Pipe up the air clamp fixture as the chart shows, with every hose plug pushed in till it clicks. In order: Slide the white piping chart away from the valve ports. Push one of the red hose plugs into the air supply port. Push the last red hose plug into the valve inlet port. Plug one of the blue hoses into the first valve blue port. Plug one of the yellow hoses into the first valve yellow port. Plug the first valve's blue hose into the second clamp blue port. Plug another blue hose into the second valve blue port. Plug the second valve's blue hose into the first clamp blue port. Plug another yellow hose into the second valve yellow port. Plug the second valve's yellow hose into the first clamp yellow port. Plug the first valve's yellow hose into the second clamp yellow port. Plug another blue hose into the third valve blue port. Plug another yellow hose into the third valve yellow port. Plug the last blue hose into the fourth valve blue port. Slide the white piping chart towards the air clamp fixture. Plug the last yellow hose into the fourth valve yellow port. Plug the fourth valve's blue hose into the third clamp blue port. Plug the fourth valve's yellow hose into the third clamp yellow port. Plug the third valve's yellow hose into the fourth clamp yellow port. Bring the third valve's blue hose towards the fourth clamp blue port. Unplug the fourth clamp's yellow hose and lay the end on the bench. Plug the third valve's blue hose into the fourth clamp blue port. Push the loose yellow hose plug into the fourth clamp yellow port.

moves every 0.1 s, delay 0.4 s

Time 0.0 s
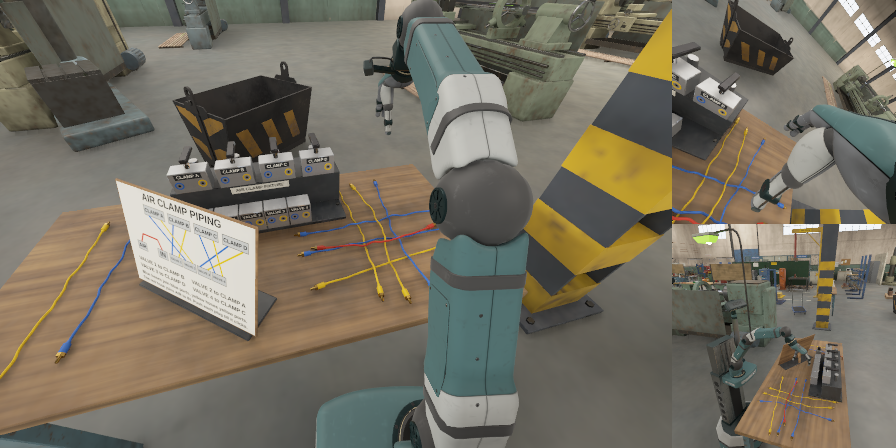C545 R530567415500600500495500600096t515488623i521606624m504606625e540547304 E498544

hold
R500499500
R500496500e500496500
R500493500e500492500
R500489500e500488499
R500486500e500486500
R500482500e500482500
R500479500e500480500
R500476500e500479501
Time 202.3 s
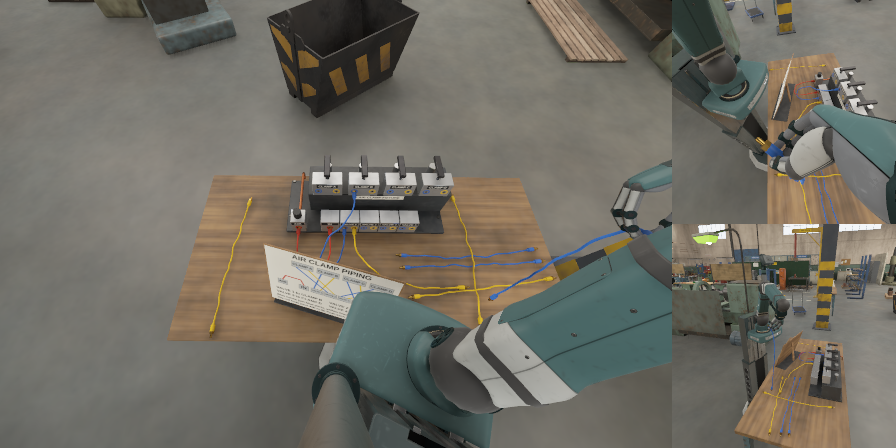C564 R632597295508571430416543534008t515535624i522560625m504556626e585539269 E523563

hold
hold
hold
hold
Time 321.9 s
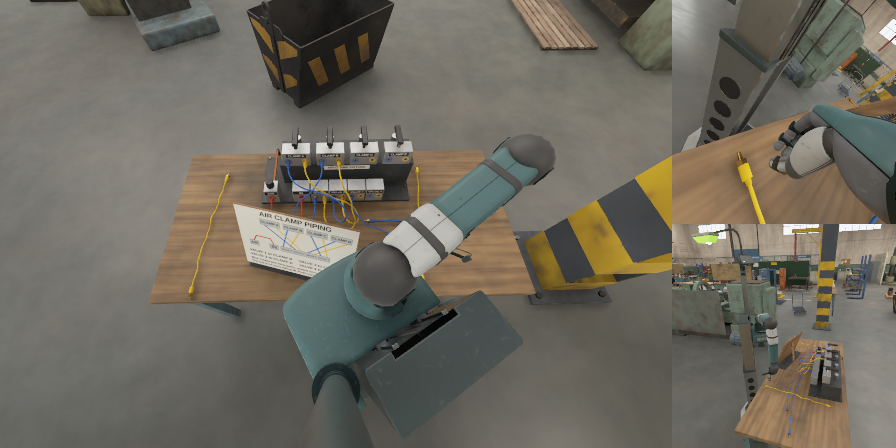C564 R577734315504600491414499450006t515536624i521558625m504556625e589595330 E470563

R501520500t500503499i500497499m500498499
R508524500500502500500t500507498i499494498m500497499
R516522499500505500500
R526514498500507500500t500504499i500497499m500499500
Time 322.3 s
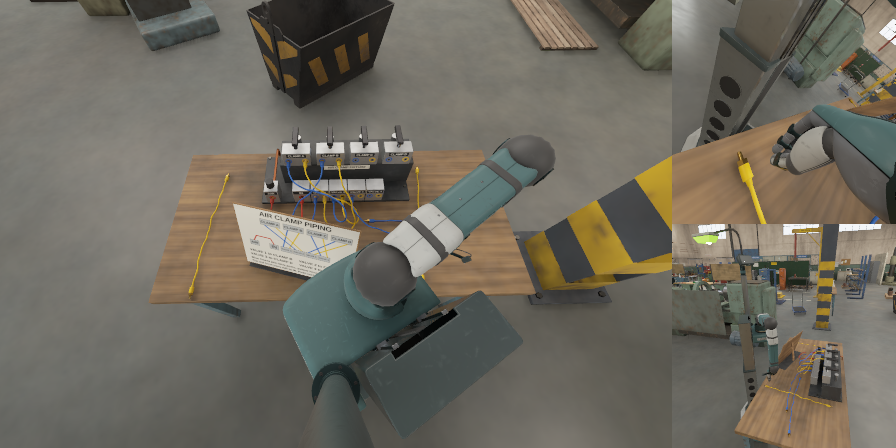C564 R577735315504600491414499450000t515540625i521553626m504551625e589597331 E470563

R534505497500508500500i500497499
R537498497500508500500
R534493499500507499500
R524483503
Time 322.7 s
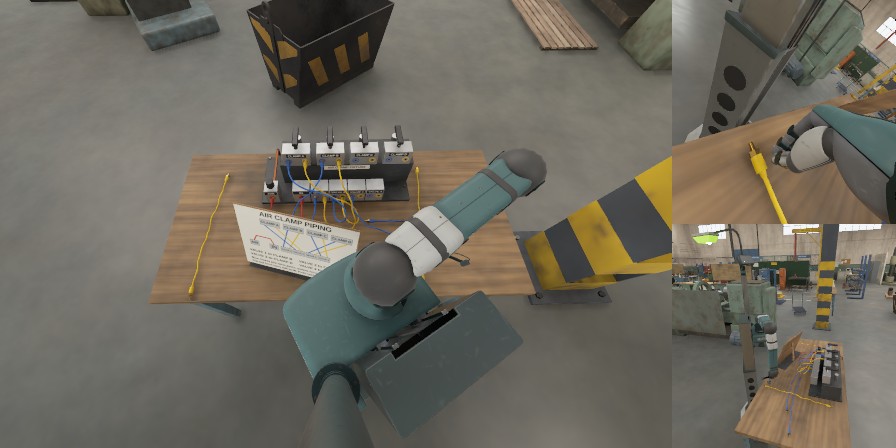C564 R583744314503600491411498455000t515542624i521551626m504549625e593606327 E470563

R514474508
R510477511500499500500
R510486512500498500500
R507495509
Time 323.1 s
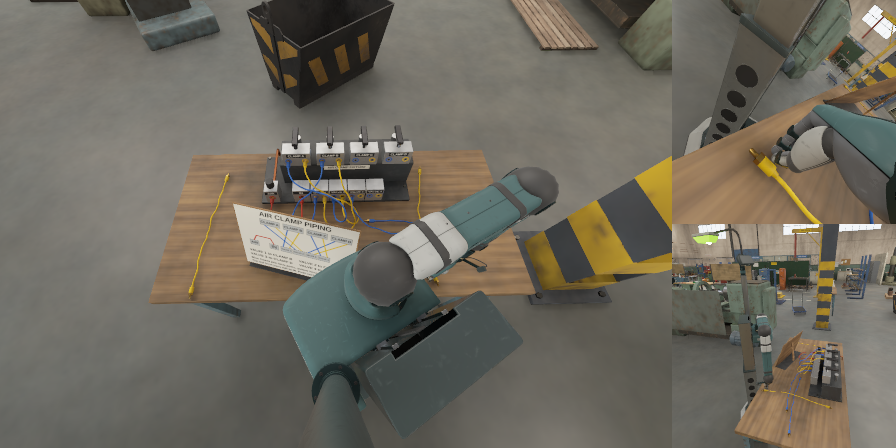C564 R595743314502600491407498464000t515542624i521551626m504549625e597605320 E470563

hold
R500500500
hold
hold
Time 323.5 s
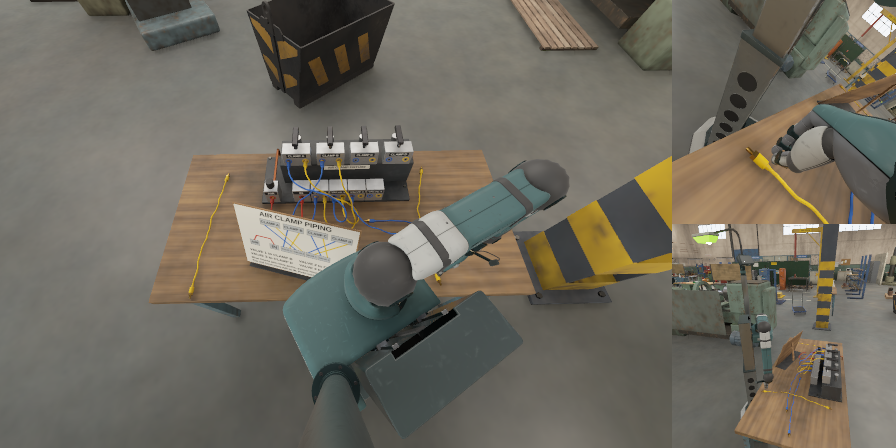C564 R600734318502600491408499462000t515542624i521551626m504549625e596600322 E470563

hold
hold
hold
hold
